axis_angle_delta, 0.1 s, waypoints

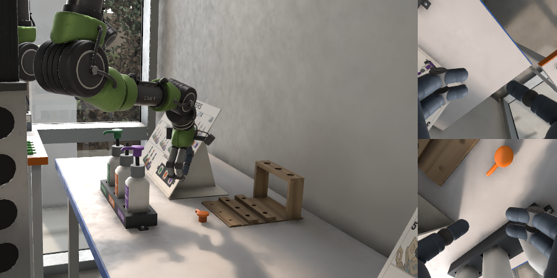R 352 -130 99, -1 1 -100, -86 -50 0, 44, tips 0 -31 130, 12 30 131, -12 30 131. L 367 385 242, 0 0 -100, -34 94 0, 45, tips 0 32 130, 12 -31 131, -12 -31 131. Base. Camera -479 -1051 464, 69 69 -20, 71 -70 5

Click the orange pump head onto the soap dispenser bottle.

right position: 0.6 -7.9 -6.3; rotation: -0.06 -0.03 -1.00 18.3; gripper: 4.4; thumb: 0.0 0.0 0.0; index: 0.0 0.1 0.0; middle: 0.0 0.0 0.0
left position: 0.0 0.1 0.0; gripper: 4.5; thumb: 0.0 0.0 0.0; index: 0.0 0.0 -0.1; middle: 0.0 0.0 -0.1
base: 0.0 0.0 0.0
